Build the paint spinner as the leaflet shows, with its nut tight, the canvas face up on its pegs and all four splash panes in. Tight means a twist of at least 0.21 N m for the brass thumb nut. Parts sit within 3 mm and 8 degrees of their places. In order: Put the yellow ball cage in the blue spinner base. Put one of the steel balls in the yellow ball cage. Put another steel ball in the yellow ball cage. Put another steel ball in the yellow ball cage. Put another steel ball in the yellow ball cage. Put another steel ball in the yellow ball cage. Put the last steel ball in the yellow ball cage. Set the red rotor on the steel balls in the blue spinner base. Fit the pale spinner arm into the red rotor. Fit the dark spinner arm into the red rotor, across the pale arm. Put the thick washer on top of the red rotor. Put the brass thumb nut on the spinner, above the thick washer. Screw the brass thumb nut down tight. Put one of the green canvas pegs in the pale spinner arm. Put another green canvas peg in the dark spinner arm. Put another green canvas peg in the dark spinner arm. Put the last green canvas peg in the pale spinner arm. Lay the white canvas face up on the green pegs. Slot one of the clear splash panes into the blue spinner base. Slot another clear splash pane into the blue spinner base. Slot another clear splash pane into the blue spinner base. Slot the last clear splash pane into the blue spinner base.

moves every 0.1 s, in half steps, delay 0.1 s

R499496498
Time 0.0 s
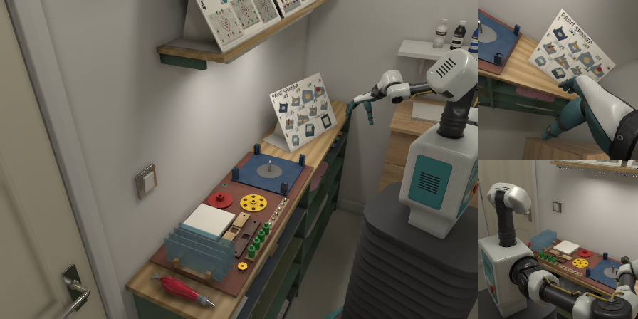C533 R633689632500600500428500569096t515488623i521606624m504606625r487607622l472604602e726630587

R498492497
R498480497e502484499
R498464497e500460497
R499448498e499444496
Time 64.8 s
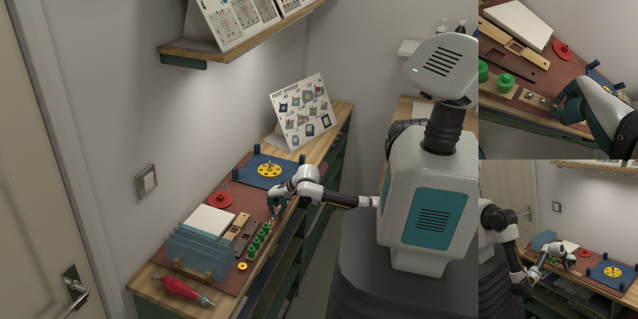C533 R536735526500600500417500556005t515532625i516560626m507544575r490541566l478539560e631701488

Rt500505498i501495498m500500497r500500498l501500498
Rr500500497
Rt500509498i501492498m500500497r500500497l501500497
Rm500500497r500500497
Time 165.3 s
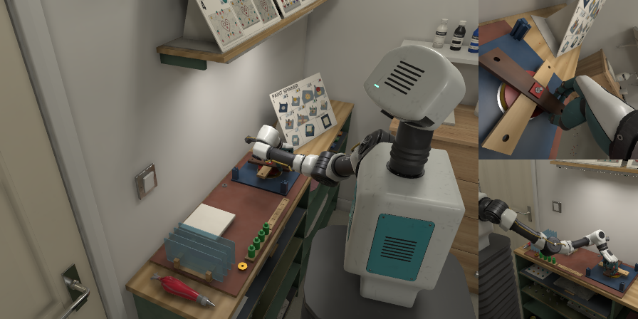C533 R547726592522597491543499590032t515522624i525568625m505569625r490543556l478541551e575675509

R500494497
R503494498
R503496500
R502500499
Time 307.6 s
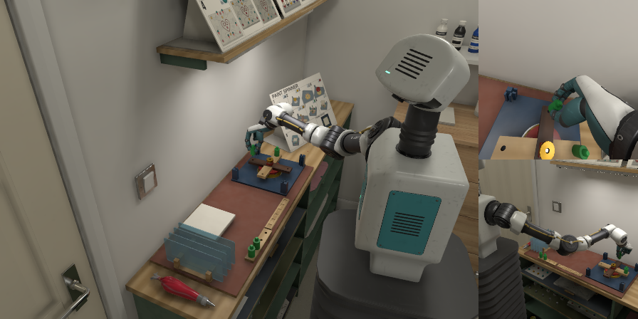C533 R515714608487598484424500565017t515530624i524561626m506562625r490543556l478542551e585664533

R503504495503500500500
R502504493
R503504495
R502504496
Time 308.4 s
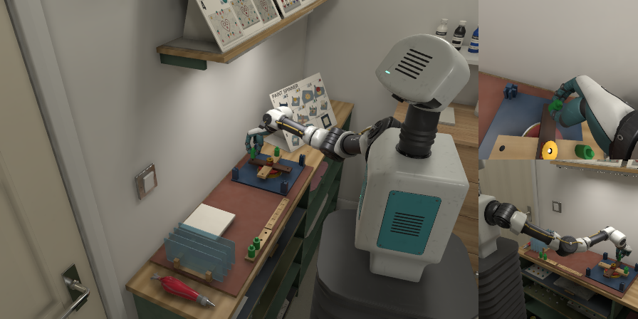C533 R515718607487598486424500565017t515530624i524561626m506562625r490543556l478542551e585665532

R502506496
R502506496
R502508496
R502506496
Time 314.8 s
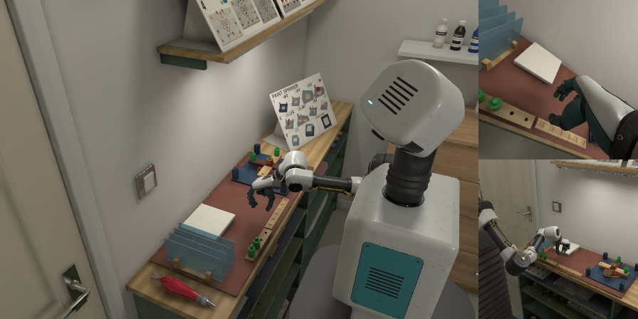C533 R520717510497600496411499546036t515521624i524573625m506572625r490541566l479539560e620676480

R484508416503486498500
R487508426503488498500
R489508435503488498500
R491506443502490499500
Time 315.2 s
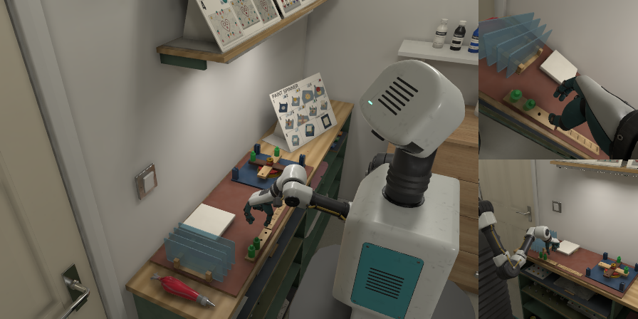C533 R518719493499600499407500537036t515521624i524573625m506572625r490541566l479539560e614692462

R493504452502492499500
R494504464502494499500
R495502474502496499500
R496500485
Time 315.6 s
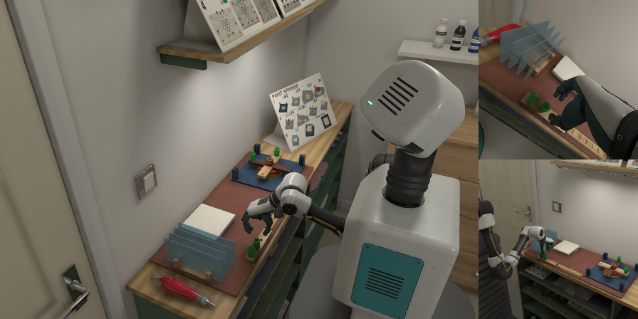C533 R517720484500600500405500532036t515521624i524573625m506572625r490541566l479539560e608699448

hold
hold
hold
hold
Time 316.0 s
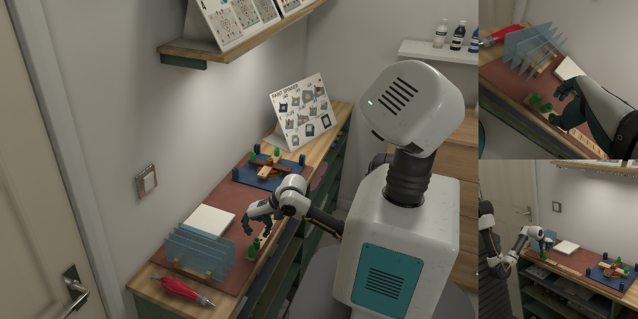C533 R516721483500600500405500531036t515521624i524573625m506572625r490541566l479539560e607700445

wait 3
R494500499
hold
R497500500
hold
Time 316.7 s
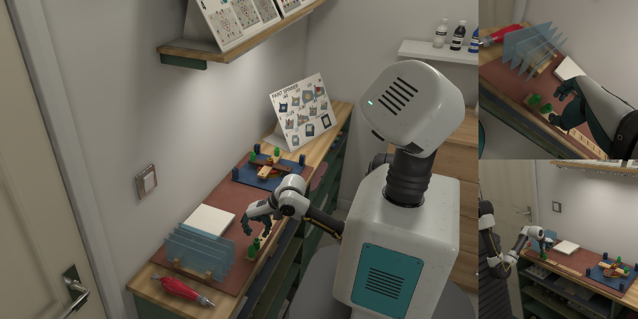C533 R516721483500600500405500531036t515521624i524573625m506572625r490541566l479539560e606701445

hold
hold
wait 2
R498514494
R497528492
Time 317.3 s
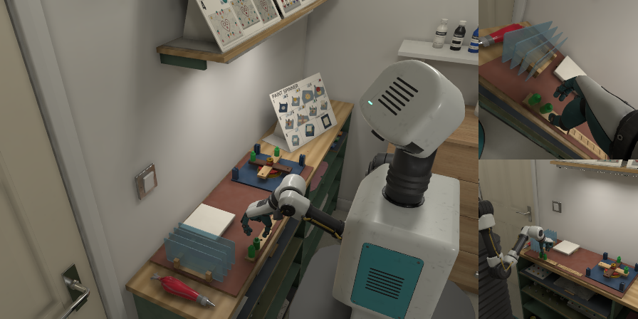C533 R516721484500600500405500531036t515521624i524573625m506572625r490541566l479539560e606701445

R498534494
R499534496
R499526498
R499518498
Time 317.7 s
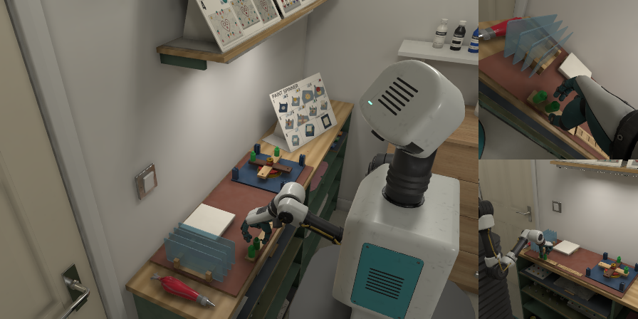C533 R516729483500600500405500531036t515521624i524573625m506572625r490541566l479539560e607702441

R499508498
hold
hold
Rt500505500i500496500m500495500
hold
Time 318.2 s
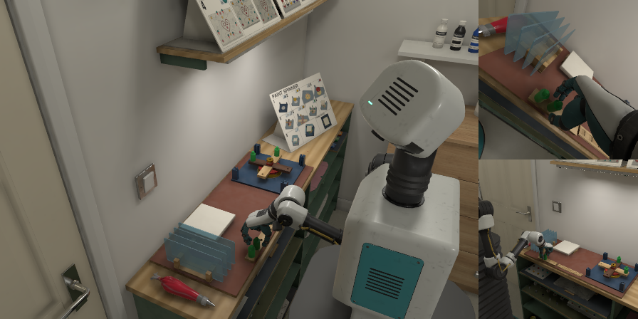C533 R516731483500600500405500531036t515521624i524573625m506572625r490541566l479539560e607702440

Ri500496500m500495500
Rt500504500i500496500m500495500
Ri500496500m500495500
Rt500503500i500496500m500495500
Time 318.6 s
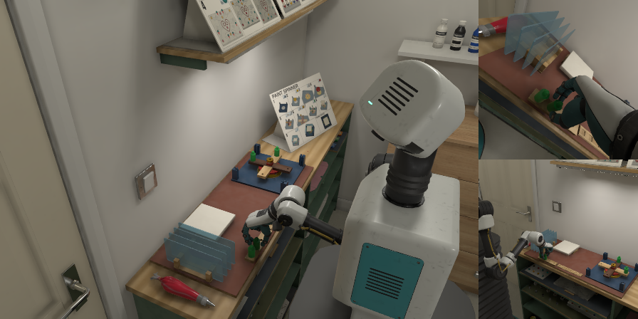C533 R516731483500600500405500531025t515527624i524567625m506566625r490541566l479539560e607702440

Rt500504500i500496500m500495500
Rt500499500i500496500m500501500
Ri499496500m500501500
Rt500502499i499500500m500498499
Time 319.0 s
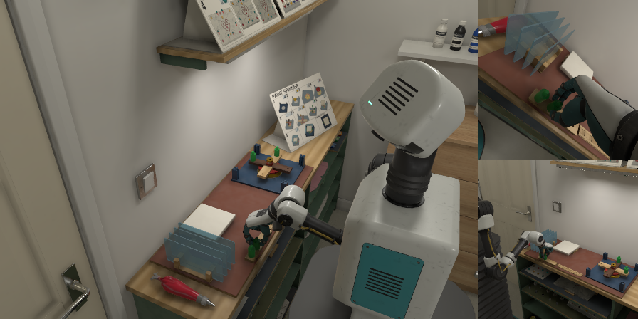C533 R516731483500600500405500531020t515528625i524563625m506563626r490541566l479539560e607702440

Rt501508498i499499499m500495498r500500499l500500499
Rt501510498i499497499m500495498r500500497l500500497
Rt500510498i499496499m500495499l501500497
Ri500495499r500500497
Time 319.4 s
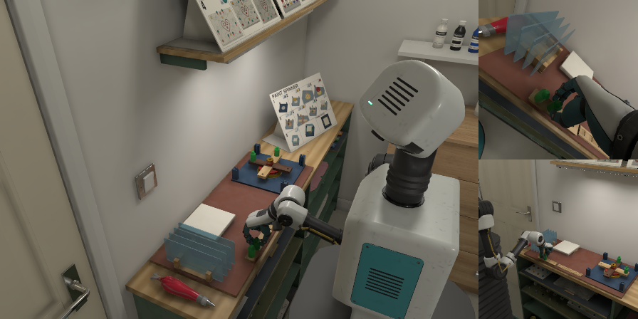C533 R516731483500600500405500531018t515529624i523562625m506562625r490541565l479539558e607702440

Rm500494498r500500497l501501498
Rt500510498l500500498
Rr500500497l500500498
Rt501511497l500500498
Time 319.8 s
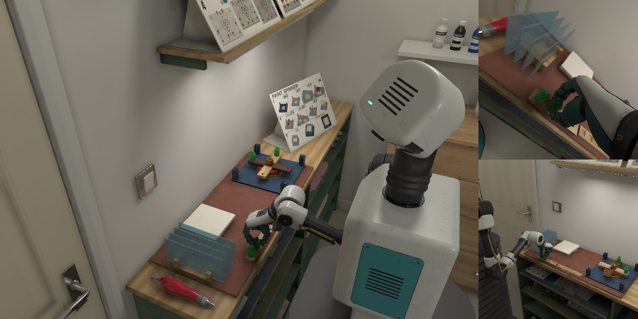C533 R516731483500600500405500531018t515529624i524562625m507562625r490541561l479540555e607702440

R499488498r499500497l500501498
R497478500l500501498
R496468508r500501498l500501498
R495466519500498497500
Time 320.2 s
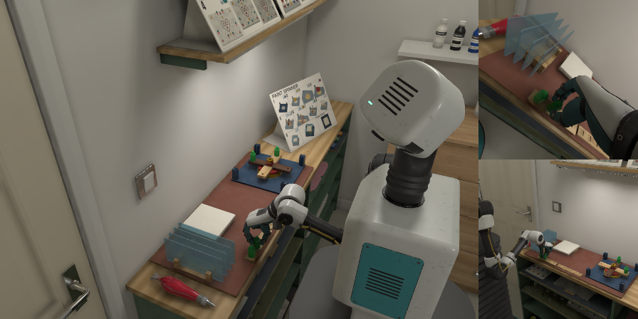C533 R516729483500600500405500532017t515530624i524562625m507562625r490540558l479540553e607702441

R493472539501498494500
R490482559499500493500i499495498m499493497r499501499l500501499
R490484577501500492500t501512497
R493484587501500492500r500501499
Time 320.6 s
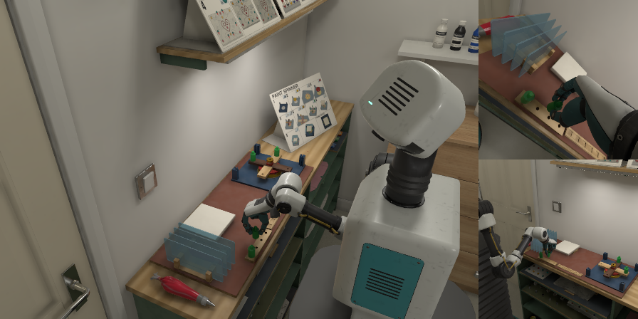C533 R515723491503600500405503531017t515530624i524562625m506562625r490542557l478541551e605698453

R497482597501504492500r500501499
R505482603502506493500t501514496i499494498m500493497
R509482605501508494500
R515482606502510496500
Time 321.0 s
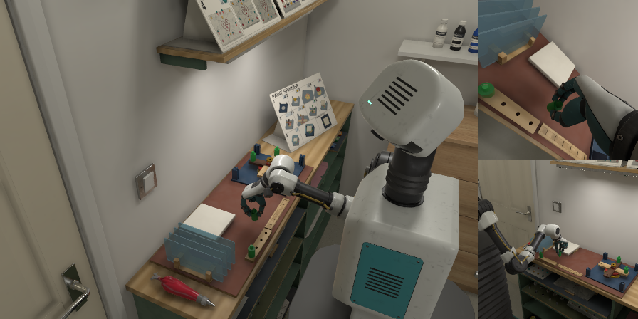C533 R515721511509600500406509533017t515530624i524561625m506561625r490543556l478542551e603689471

R520482606502512496500
R526484604502514499500
R533484604503516500500
R537484601503516500500
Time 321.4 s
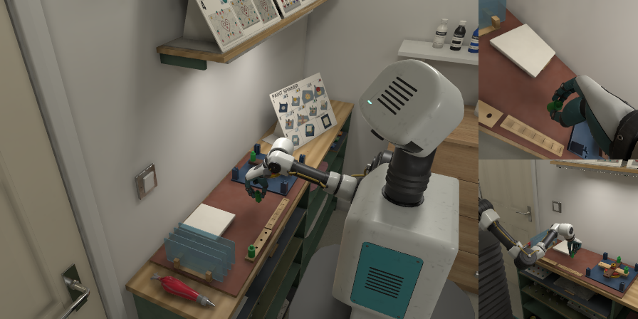C533 R519718534512599499409511540017t515530624i524561625m506561625r490543556l478542551e602679483

R543484599501518502500
R544484598502518503500
R549484594504520505500
R553484590502520506500
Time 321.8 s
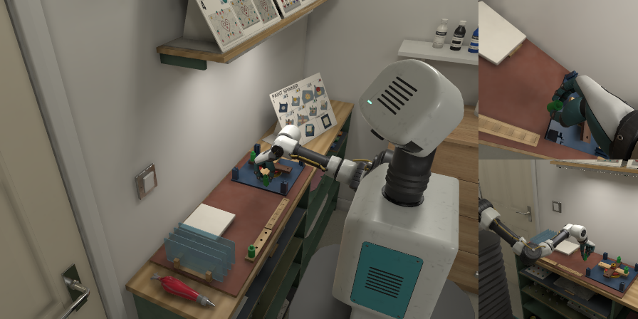C533 R527715556511599499415510552017t515530624i524561625m506561625r490543556l478542551e601671490

R557484582502520506500
R555486573502518506500
R552486563503518508500
R548488554503518508500
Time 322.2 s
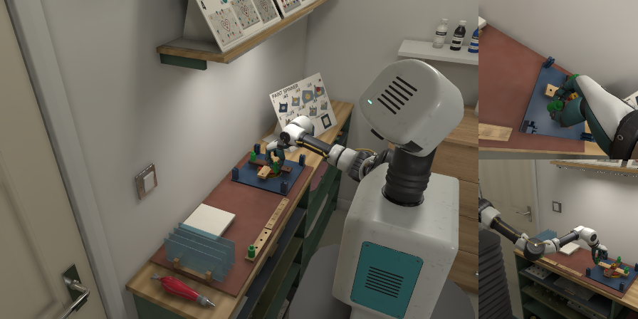C533 R539713575506600498423506563017t515530624i524561625m506561625r490543556l478542551e601664495

R544488546504516505500
R539490540502512503500
R532494534502510503500
R524500524502508503500
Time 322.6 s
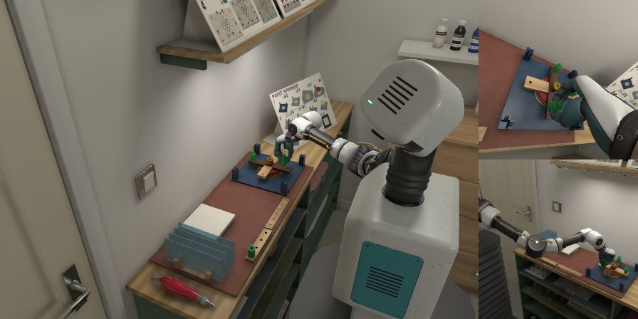C533 R548711586502600499430502572017t515530624i524561625m506561625r490543556l478542551e600661497

R514508512501506502500
R504510502
R500506497
R501500494
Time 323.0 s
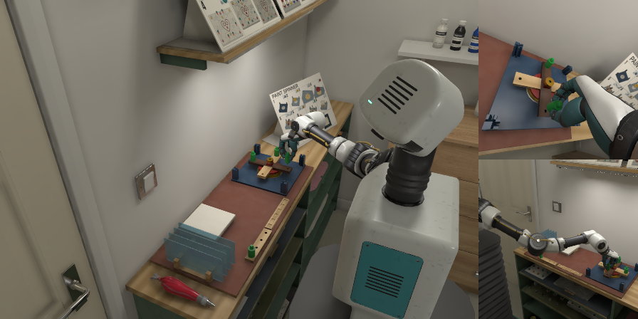C533 R551713590500600499434500575017t515530624i524561625m506561625r490543556l478542551e597660498

hold
hold
hold
hold
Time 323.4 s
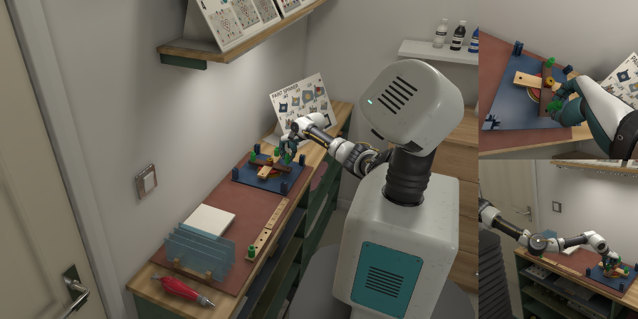C533 R551714590500600500433500575017t515530624i524561625m506561625r490543556l478542551e597660497

hold
R503492495
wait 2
Rt500514496i499495499
hold
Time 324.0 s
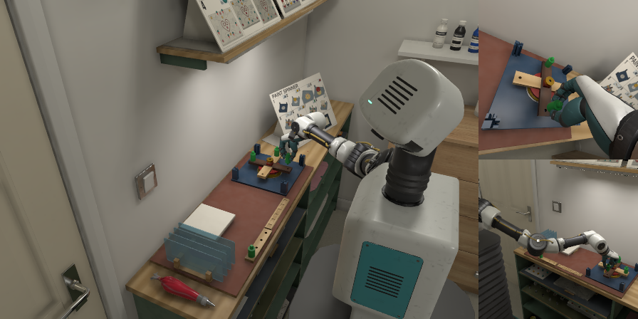C533 R552713590500600500433500575017t515530624i524561625m506561625r490543556l478542551e597660498

hold
hold
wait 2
R501498494501500502500
R501502494
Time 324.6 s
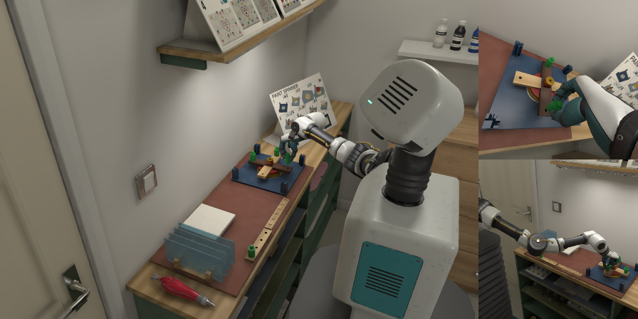C533 R551713590500600500433500575017t515530624i524562625m506561625r490543556l478542551e597660497

R503506495
R502506496
R501506494501500502500
R501506494
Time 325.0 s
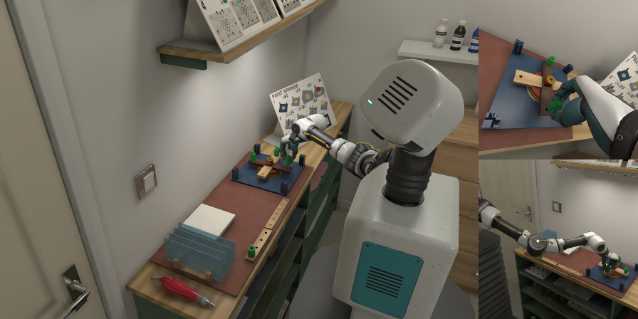C533 R552715590500600500433500575017t515530624i524562625m506561625r490543556l478542551e598661497

R503506495
R503506495
R502506496
R501508494
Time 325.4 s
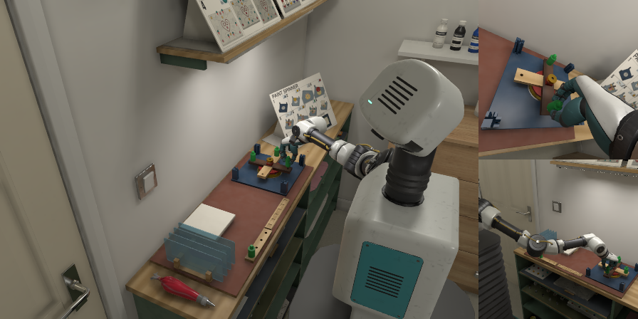C533 R552718590499600500433499575017t515530624i524562625m506561625r490543556l478542551e598661497

R499506496501500502500
R501508494
R501506494
R501506494
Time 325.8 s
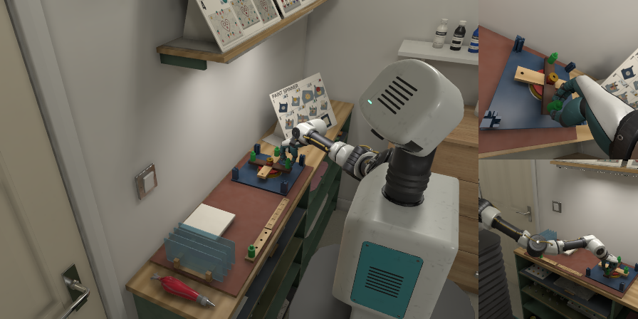C533 R552720590498600501433498575017t515530624i524562625m506561625r490543556l478542551e597662496

R499504496
hold
hold
hold
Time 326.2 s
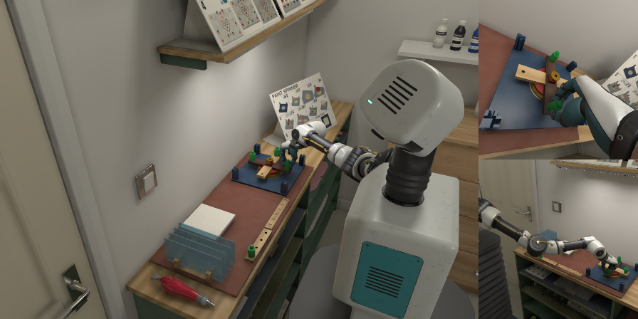C533 R552722590498600501433498575017t515530624i524562625m506561625r490543556l478542551e595663496

hold
hold
R502496496
Rt501510498i499496499m500494498
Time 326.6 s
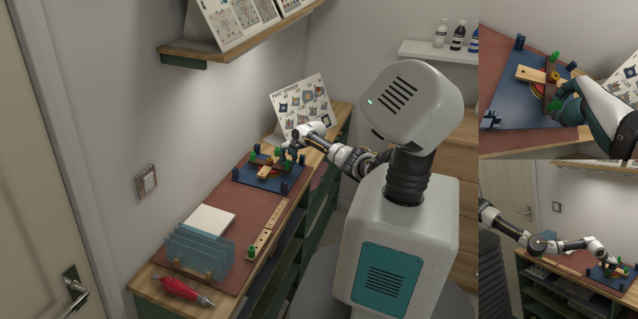C533 R552722590498600501433498575017t515530624i524562625m506561625r490543556l478542551e595663496

Rt500503500i500499500m500498500
Rt500499500i500501500m500501500
Rt500497500i500503500m500503500
Rt500495500i500506500m500507500r500500501
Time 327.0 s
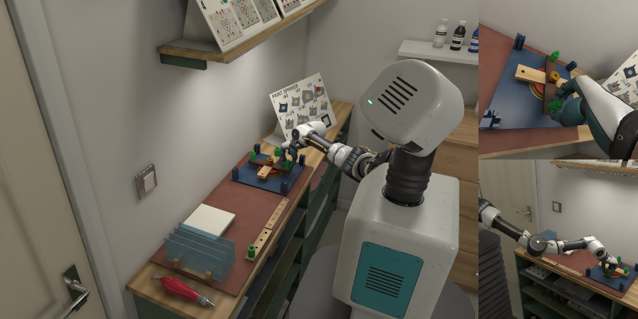C533 R552722590498600501433498575019t515529625i524562625m506562626r490543556l478542551e595663496

Rt500494500i500508500m500509500r500499502l500499501
Rt500497500i500505500m500505500r500498506l501498505
Rr500499504l500498504
R501492494r500499506l501499506
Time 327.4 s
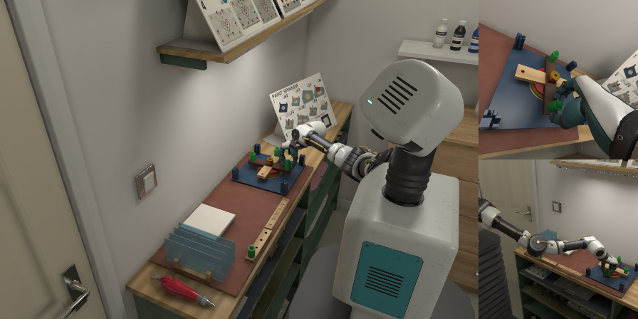C533 R552722590498600501433498575033t514523625i524570625m506571626r490541558l478541553e595663496

R501476494r500499505
R501460492t501498500i500503500m500502500l501500504
R498446484500496500500r500500502
R491446466500488500500
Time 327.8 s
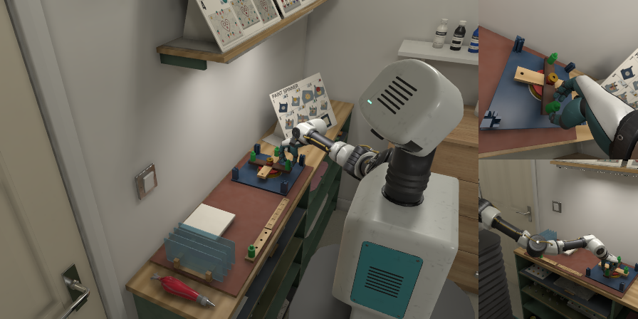C533 R552718590498600501433498575033t515523625i524571625m506571626r490540565l479539559e598662497

R479464435500474500500t500499500
R470490407500462500500
R464504393499456498500
R462506390497456500500
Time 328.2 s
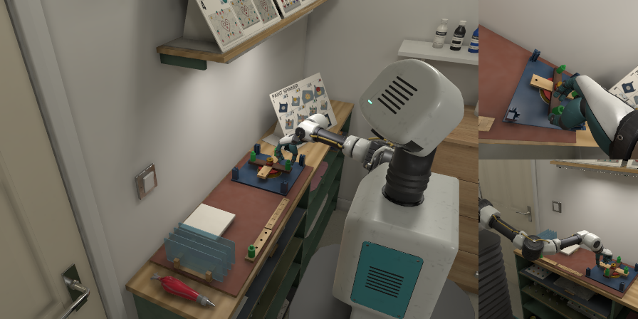C533 R548712578499600501422498562037t515521625i524573625m506573626r490540566l479539560e613655496

R462506390498458501500
R462506390498458501500
R463506392498460501500
R463506392500464500500
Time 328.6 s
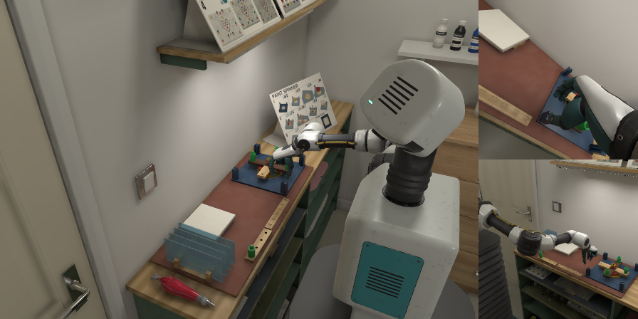C533 R540714555499600501406499535037t515521625i524573625m506573626r490540566l479539560e622642498

R463506392500468500500
R463504392498472501500
R462504390498474501500
R463506392499476498500
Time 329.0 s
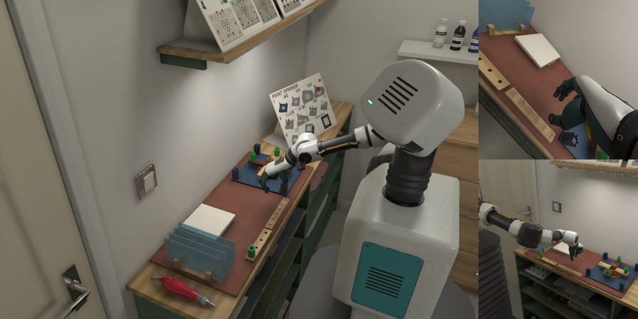C533 R532716533499600500401499512037t515521625i524573625m506573626r490540566l479539560e623633499

R463506392500478500500
R461506393500480500500
R460506394500482500500
R458506393500484500500
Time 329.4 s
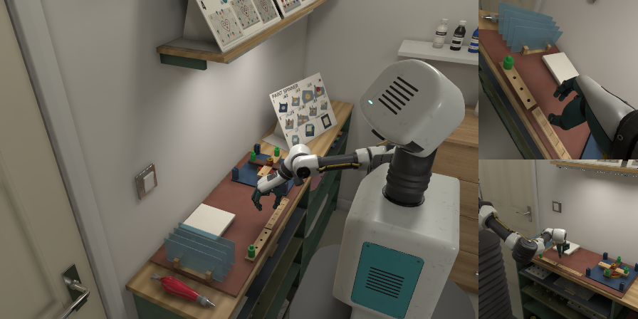C533 R525718511500600500400500496037t515521625i524573625m506573626r490540566l479539560e625656491

R463506402500486500500
R465506408500488500500
R471504418500490500500
R474504429499492498500
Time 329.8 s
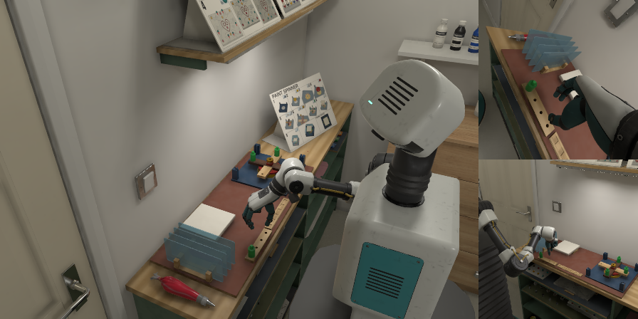C533 R517719490499600500401499485037t515521625i524573625m506573626r490540566l479539560e617683473

R478504441499494498500
R482502451500496500500
R486500463502496499500
R489500473
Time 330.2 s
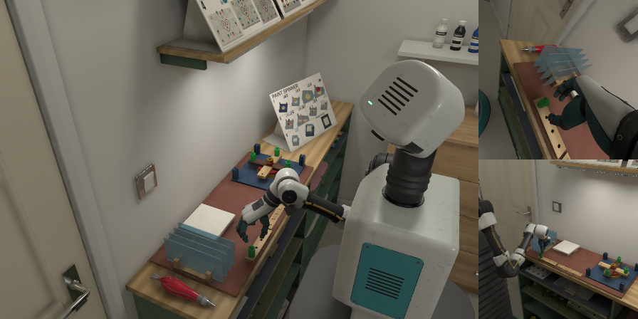C533 R513720477499600500402499481037t515521625i524573625m506573626r490540566l479539560e607696457

R493500485
hold
hold
hold
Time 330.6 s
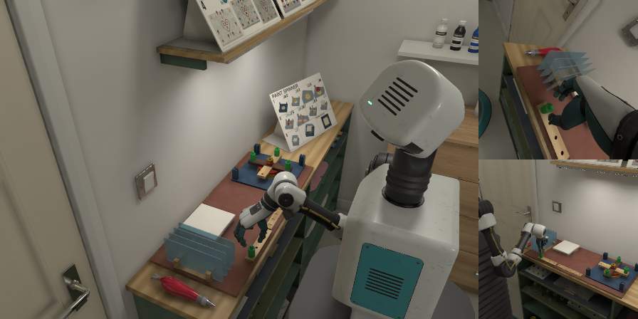C533 R512721474500600501402500480037t515521625i524573625m506573626r490540566l479539560e603700451

hold
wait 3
R497500500
R496500501
hold
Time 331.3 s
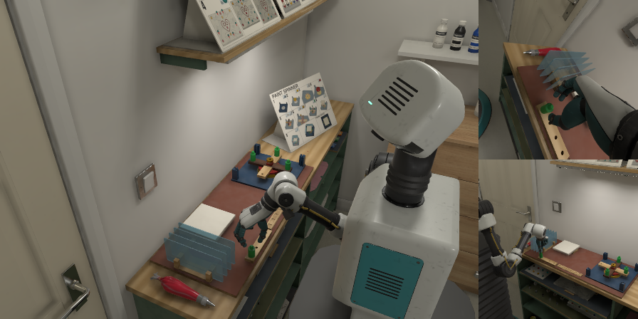C533 R512721474500600501402500480037t515521625i524573625m506573626r490540566l479539560e603700451

hold
hold
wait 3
R499510496
R499522496
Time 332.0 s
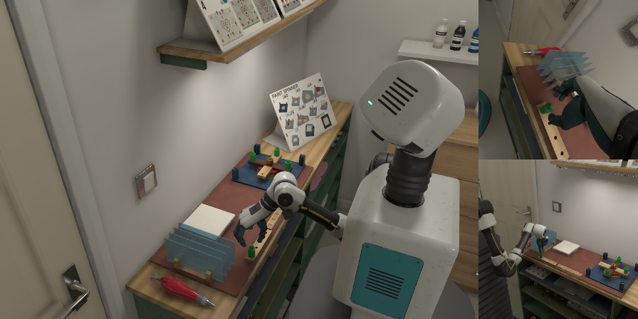C533 R512721474500600501402500480037t515521625i524573625m506573626r490540566l479539560e602700451

R499528496
R498526497
R498526497
R500522497
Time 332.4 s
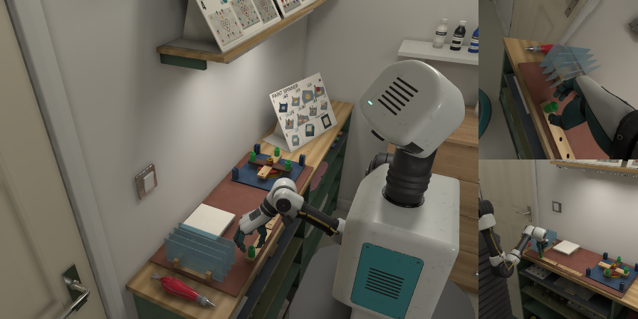C533 R511727474500600500402500480037t515521625i524573625m506573626r490540566l479539560e603701448

R499514498
R499510498
R499504498
hold
